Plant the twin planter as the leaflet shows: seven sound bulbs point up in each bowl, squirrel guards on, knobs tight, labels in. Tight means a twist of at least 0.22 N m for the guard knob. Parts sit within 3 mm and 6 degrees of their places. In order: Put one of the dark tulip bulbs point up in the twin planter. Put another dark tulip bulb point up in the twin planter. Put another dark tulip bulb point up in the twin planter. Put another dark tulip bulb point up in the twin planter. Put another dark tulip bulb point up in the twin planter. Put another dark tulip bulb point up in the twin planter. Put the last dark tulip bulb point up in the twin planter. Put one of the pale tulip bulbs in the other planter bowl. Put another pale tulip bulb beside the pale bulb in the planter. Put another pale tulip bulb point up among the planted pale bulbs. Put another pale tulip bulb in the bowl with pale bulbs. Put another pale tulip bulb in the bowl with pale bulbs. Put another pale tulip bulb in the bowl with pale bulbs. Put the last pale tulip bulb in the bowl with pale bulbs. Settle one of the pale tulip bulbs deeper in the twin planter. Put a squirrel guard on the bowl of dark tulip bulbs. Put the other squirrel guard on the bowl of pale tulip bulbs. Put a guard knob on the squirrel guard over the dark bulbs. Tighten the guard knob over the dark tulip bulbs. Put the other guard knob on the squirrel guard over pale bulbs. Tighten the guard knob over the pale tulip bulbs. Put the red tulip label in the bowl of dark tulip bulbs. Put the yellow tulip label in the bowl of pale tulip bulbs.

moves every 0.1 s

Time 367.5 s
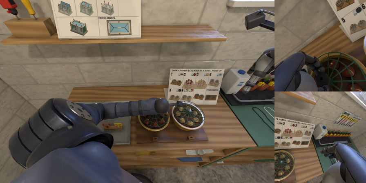C548 R591563315500600500568500573096t515488623i521606624m504606625r487607622l472604602e615544233 L528655346500600500511500401029t515477624i524433625m506433626r490460566l479461559e451621320 E543547

Lt500500501i500499500m500501500
Lt501489498i499504499m500506498r500500498l500500499
Lt502479494i499509497m500511496r500500497l500500497
Lt501484496i499508498m500508497r500500497
L500500500500501500500t501482495i499509498m500510496r500500497l501499497
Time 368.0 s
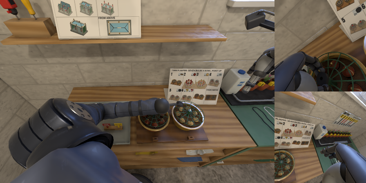C548 R591563315500600500568500573096t515488623i521606624m504606625r487607622l472604602e615544233 L528655346500600500511500401026t516475624i524433625m506434625r490460563l479461557e451621320 E543547

L500500499501509500500t501481494r500500497
L500500499501518500500i499509497m499510496r500500497l501499498
L500500499500525501500r500500497l500500498
L500500499500528501500l500500498
